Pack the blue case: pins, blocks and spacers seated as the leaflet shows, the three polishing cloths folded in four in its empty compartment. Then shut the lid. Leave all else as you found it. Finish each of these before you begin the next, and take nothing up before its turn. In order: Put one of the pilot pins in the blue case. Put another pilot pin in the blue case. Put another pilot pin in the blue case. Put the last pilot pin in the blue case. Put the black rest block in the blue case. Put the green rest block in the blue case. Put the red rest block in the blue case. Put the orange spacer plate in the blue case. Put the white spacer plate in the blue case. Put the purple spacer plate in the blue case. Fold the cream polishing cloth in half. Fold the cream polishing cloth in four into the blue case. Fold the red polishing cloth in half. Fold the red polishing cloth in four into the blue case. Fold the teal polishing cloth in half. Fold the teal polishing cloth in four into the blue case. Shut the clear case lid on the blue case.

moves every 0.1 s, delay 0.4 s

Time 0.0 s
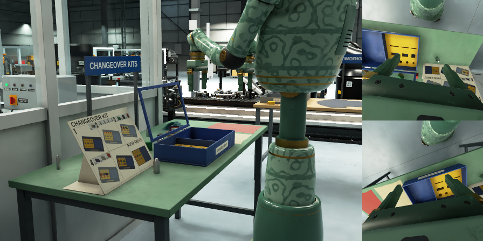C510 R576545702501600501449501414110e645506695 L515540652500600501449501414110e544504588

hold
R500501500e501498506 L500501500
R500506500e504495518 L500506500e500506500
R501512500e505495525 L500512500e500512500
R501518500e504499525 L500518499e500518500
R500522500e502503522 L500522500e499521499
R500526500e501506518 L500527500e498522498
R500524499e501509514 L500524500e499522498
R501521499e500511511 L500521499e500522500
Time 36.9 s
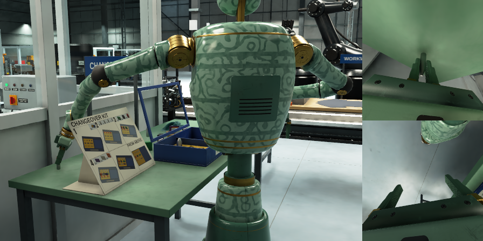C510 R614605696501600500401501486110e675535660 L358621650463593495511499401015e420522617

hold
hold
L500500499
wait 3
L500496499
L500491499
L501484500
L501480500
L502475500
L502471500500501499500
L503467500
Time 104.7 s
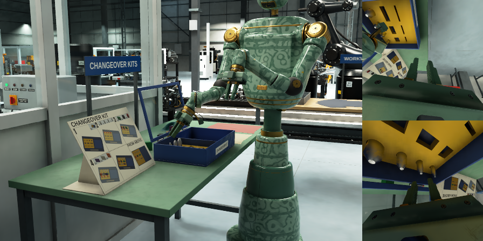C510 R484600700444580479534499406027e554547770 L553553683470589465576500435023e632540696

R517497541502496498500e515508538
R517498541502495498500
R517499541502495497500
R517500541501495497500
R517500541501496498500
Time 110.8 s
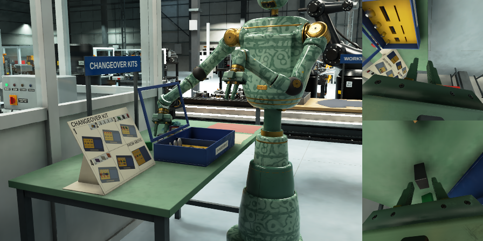C510 R464618776487586451596500474046e526532829 L553553683470589465576500435023e632540696

hold
R500499500500500501460
R500499500500500501460
R500500500500500500460
R500500500500500500490
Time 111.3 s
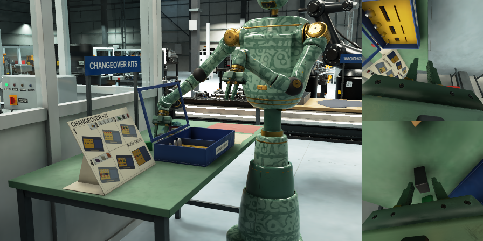C510 R464621776487586451596500474046e527533827 L553553683470589465576500435023e632540696

R500500500500500500490
R500500500500500500490
hold
hold
R500496500
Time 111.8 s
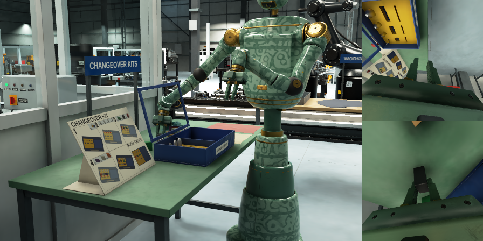C510 R464620776486586451596501474026e527533828 L553553683470589465576500435023e632540696

R500491501
R500484502499501500500
R501480503499502500500
R501476507500503500500
R501474512500505500500
R501473519499508500500
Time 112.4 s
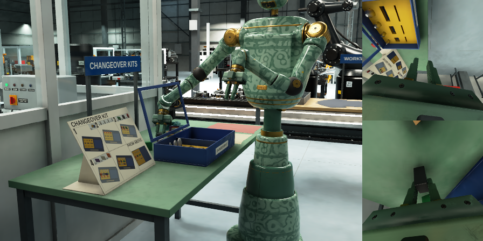C510 R464619776486586451596501474026e527532829 L553553683470589465576500435023e632540696

R501476525498510500500
R501481529498512500500
R501485532498513500500
R501490533499514500500
R501494533499514500500
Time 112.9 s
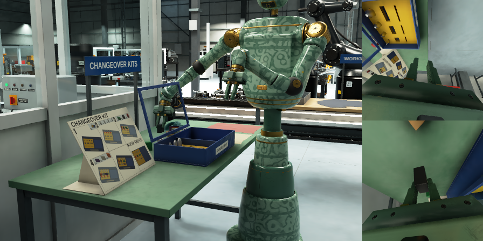C510 R464605783480586452593501463026e526522842 L553553683470589465576500435023e632540696

R501497533499514501500
R502498534499515501500e504481513
R505498532499515501500
R511499529499514500500
R518499524499514500500
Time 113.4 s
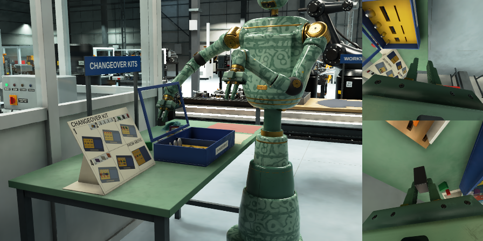C510 R465599800469584456581500442026e528508855 L553553683470589465576500435023e632540696

R524498520500513500500
R529497513500512500500
R533497504500509500500
R534497497501506500500
R533497492501504499500
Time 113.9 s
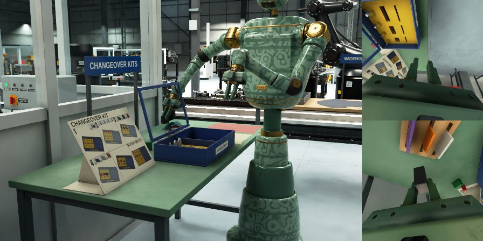C510 R470599815458584465563499422026e535503863 L552553683470589465576500435023e632540696

R533497488
R533498486500501499500
R532498485
R531497483500499498500
R531497482
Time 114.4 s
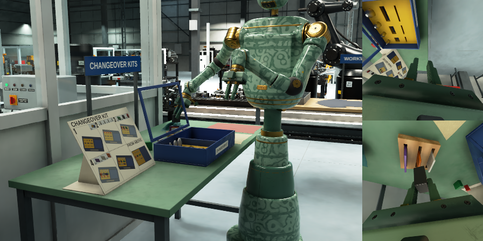C510 R486598816454584472553500415026e561514869 L553553683470589465576500435023e632540696

R531498481501499499500
R530497480501499499500
R529497479
R528497477500499498500
R526497475
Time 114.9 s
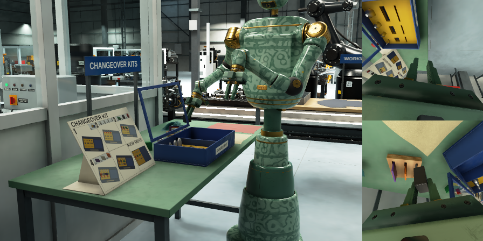C510 R505597808456586473552500415026e576519867 L553553683470589465576500435023e632540696

R523496473500499499500
R519496471501499499500
R513496468501499499500
R506496467500499499500
R498495467
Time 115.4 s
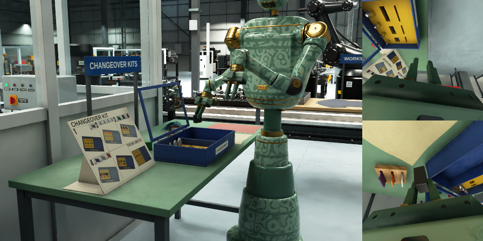C510 R520595796458587473554500416026e589525862 L553553683470589465576500435023e632540696

R490496468500499500500
R485497468499498500500
R483496469499498500500
R483496469500497501500
R484497469500497501500
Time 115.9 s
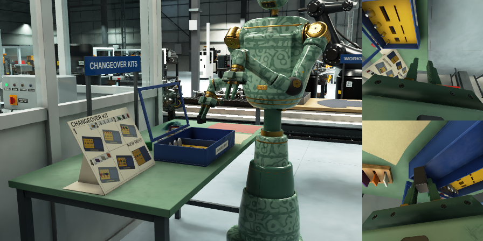C510 R523594779460588473555500416026e591536850 L553553683470589465576500435023e632540696

R486497468499496500500
R487497468499495500500
R488497467500494501500
R488497467500494501500
R490497466499494500500
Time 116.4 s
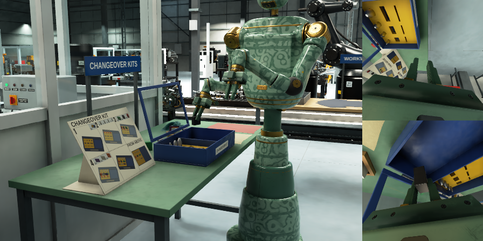C510 R514593762460587471559500419026e581547836 L553553683470589465576500435023e632540696

R490497466499493500500
R491498466500493501500
R492498466500493500500
R493497466499492500500
R493498466499491500500
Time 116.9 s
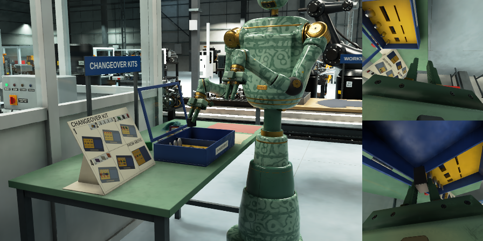C510 R508592745463587467566499425026e570553822 L553553683470589465576500435023e632540696

R493499466500491501500
R493499465500492501500
R494501466499492500500
R494503466499492500500
R494506467499492500500
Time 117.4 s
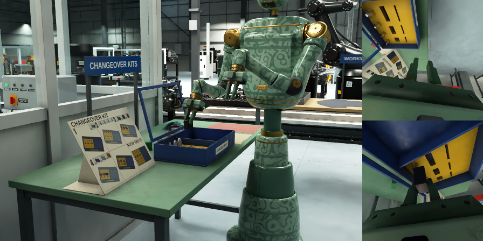C510 R503592725469587461577499436026e559554808 L553553683470589465576500435023e632540696

R495510468499492500500
R495514470500492501500
R496518473500493501500
R497522479499495500500
R498524485499496500500
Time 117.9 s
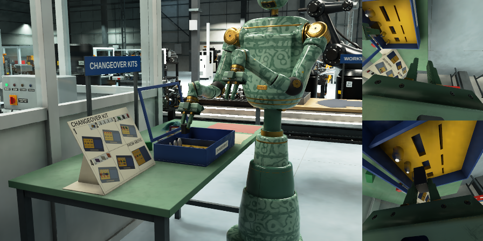C510 R499594707475587457586499449026e550552794 L553553683470589465576500435023e632540696

R499522491
R500519496
R501516499
R500511500
R500505500500499500500
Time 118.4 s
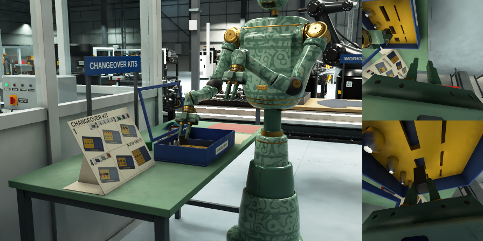C510 R497605695479586454591500458026e545547783 L553553683470589465576500435023e632540696

hold
hold
hold
R500501500502500500500
R500502498503500500500
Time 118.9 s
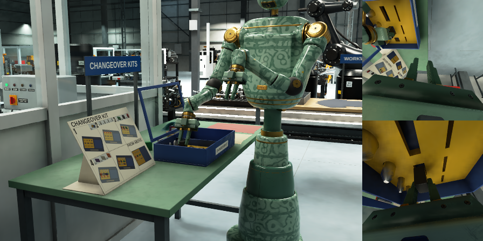C510 R497612694480586454591499459026e544546779 L553553683470589465576500435023e632540696

R500503498
R501503499501500500500
R501502500
R500502500
R500502501
R501503501
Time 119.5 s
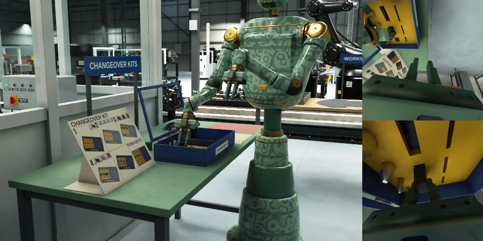C510 R497613693480587456591501459026e544545777 L553553683470589465576500435023e632540696

R501503500
R500504500
R500504500
R500504500
R500504500
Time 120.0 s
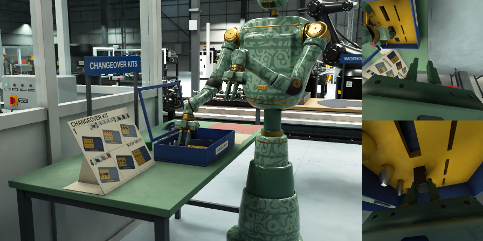C510 R497615693480588457591501459026e543545777 L553553683470589465576500435023e632540696

R500505501
R501505501
R501505501
R500504501
R500499500
